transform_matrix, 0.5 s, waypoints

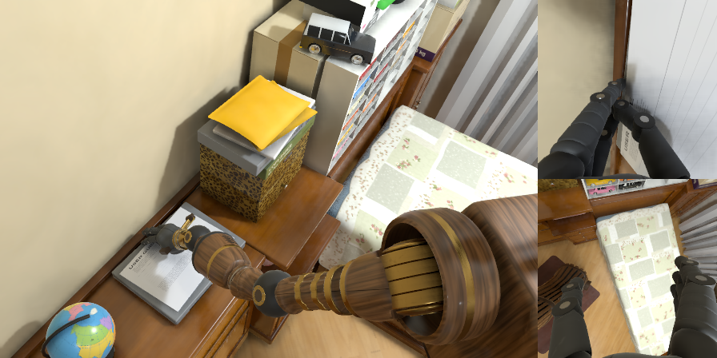R 419 -367 620, 43 2 -90, 51 -83 23, 126, tips 0 -75 145, 23 74 147, 0 74 147, -23 74 147. L 585 656 44, 49 53 -69, -47 -51 -72, 0, tips 0 -25 136, 23 -10 156, 0 -33 156, -23 -11 156. Camera -180 606 1291, 59 -22 -78, -22 -97 11
right matrix: 0.743 0.511 0.432 0.419 0.558 -0.830 0.021 -0.367 0.369 0.226 -0.902 0.620; gripper: 0.126; thumb: 0.000 -0.075 0.145; index: 0.023 0.074 0.147; middle: 0.000 0.074 0.147; ring: -0.023 0.074 0.147
left matrix: 0.733 -0.471 0.490 0.585 -0.680 -0.509 0.528 0.656 0.001 -0.720 -0.694 0.044; gripper: 0.000; thumb: 0.000 -0.025 0.136; index: 0.023 -0.010 0.156; middle: 0.000 -0.033 0.156; ring: -0.023 -0.011 0.156

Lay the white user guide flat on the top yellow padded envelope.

right matrix: 0.743 0.510 0.433 0.418 0.558 -0.830 0.019 -0.367 0.369 0.228 -0.901 0.621
left matrix: 0.732 -0.472 0.491 0.534 -0.681 -0.510 0.526 0.601 0.002 -0.719 -0.695 0.044; thumb: 0.000 -0.032 0.130; index: 0.023 -0.007 0.155; middle: 0.000 -0.018 0.154
